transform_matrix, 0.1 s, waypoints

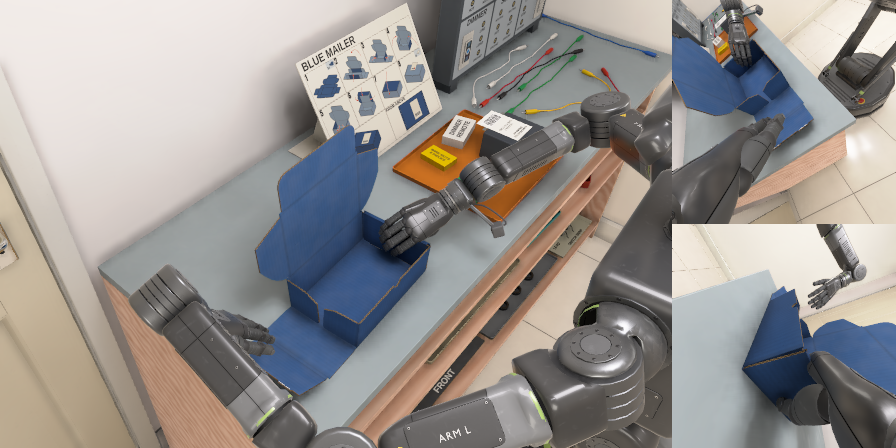R 484 -45 22, 52 18 -83, 6 97 25, 5, tips 13 46 123, 21 64 124, 4 68 123, -13 71 122, -27 77 109. L 491 442 123, -2 28 -96, -1 96 28, 30, tips 56 -104 74, 27 -143 97, 4 -154 102, -18 -145 97, -40 -123 85. Base. Camera 28 738 952, 45 -56 -69, -78 -63 0
right matrix: -0.852 0.058 0.520 0.484 0.179 0.967 0.184 -0.045 -0.492 0.250 -0.834 0.022; gripper: 0.005; thumb: 0.013 0.046 0.123; index: 0.021 0.064 0.124; middle: 0.004 0.068 0.123; ring: -0.013 0.071 0.122; little: -0.027 0.077 0.109
left matrix: -1.000 -0.014 -0.015 0.491 -0.018 0.959 0.282 0.442 0.010 0.282 -0.959 0.123; gripper: 0.030; thumb: 0.056 -0.104 0.074; index: 0.027 -0.143 0.097; middle: 0.004 -0.154 0.102; ring: -0.018 -0.145 0.097; little: -0.040 -0.123 0.085
base: 0.000 0.000 0.000

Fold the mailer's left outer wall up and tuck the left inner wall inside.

right matrix: -0.841 0.056 0.538 0.485 0.176 0.969 0.174 -0.046 -0.512 0.242 -0.825 0.011; gripper: 0.000; thumb: 0.020 0.077 0.105; index: 0.021 0.056 0.121; middle: 0.004 0.065 0.122; ring: -0.013 0.066 0.121; little: -0.027 0.072 0.109
left matrix: -1.000 -0.012 -0.014 0.492 -0.016 0.954 0.300 0.475 0.010 0.300 -0.954 0.088
